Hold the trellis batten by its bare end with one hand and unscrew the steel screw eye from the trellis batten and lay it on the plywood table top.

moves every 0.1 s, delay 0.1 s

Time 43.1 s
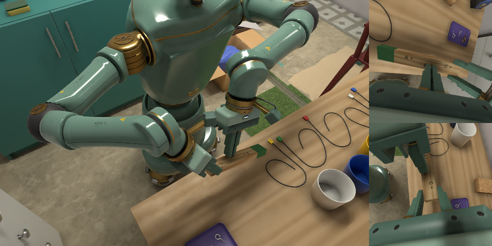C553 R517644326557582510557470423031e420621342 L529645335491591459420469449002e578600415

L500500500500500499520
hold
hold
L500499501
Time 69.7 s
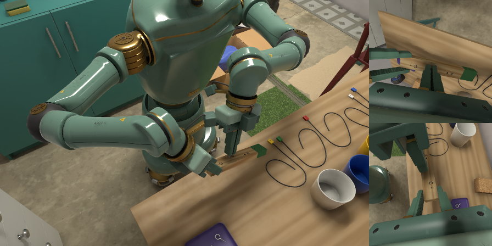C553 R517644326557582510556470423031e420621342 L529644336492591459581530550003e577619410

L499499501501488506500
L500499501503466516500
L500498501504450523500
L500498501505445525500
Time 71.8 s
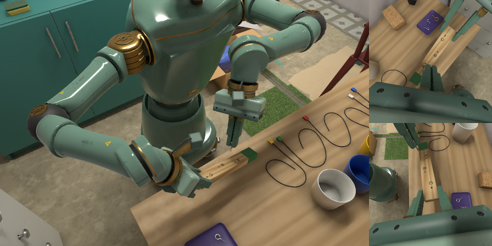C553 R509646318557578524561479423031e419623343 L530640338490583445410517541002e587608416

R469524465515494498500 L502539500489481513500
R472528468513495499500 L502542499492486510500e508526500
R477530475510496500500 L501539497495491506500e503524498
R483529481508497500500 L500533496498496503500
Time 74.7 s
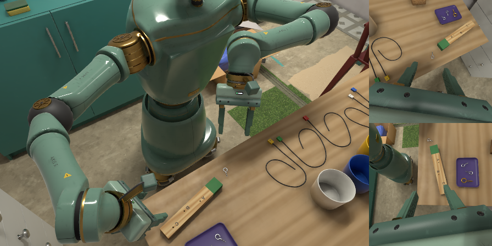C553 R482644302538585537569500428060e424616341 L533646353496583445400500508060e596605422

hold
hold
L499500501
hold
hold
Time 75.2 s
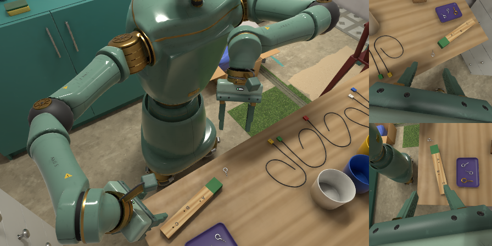C553 R482644302538585537570500428060e424616341 L533644354496584447400500508060e595603423

hold
hold
hold
hold
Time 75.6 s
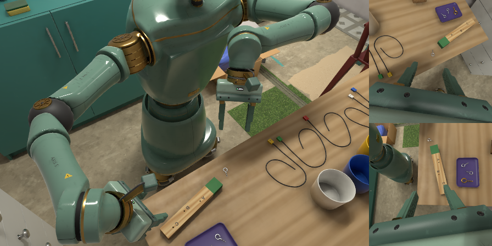C553 R482644302538585537570500428060e424616341 L533644354496584447400500508060e595603423

hold
hold
hold
hold
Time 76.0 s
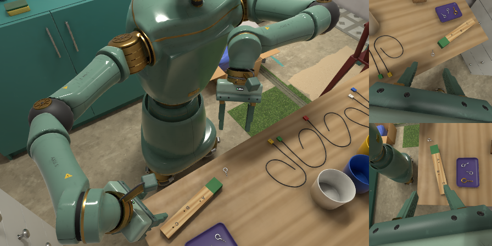C553 R482644302538585537570500428060e424616341 L533644354496584447400500508060e595603423

done
